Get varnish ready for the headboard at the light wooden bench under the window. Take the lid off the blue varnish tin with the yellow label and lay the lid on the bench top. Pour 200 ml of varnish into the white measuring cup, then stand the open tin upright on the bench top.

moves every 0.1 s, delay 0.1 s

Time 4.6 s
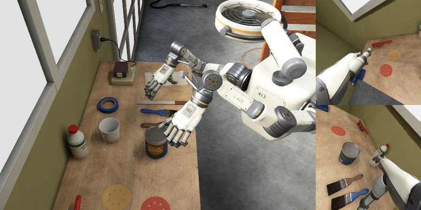C544 R510726500500600499426500432096t515463606i521630607m504630608r487631605l469624585e561726547 L522685398500600500573500568000t564404580i523419606m505414612r487418607l467429593e600667398

R500501499499501500500 L500501501500501500500
R499502498497501499500 L500503503500502500500i500503498m500504499r501504498l500504497
R499504497494503498500 L500507505500504501500i500505496m500506496r501506496l500505496e504500492
R498506495490505497500 L500511508500506501500t499499500i500505497m500506496e507500489
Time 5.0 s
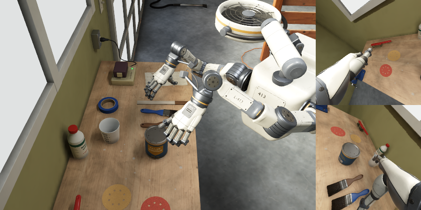C544 R510726500501600497426499433096t515463606i521630607m504630608r487631605l469624585e562727546 L522686399500600500574500567000t564404580i523422604m505419610r487424605l469433590e600667397

R498508493487506497500 L501514510499508502500t497499500i500504498m500505497r500505497l501503498e507501487
R498510491485507496500t500501501i500499501m500500501 L501516513500510502500t501500500i500503500m500503499r500503499l501503499e508502486
R497511490484508495500 L501518514500511501500t501501500i500502500e506505487
R497511490484508495500i500499500 L500518514500511502500i500503498m500503498r500503498l500503499e504508488
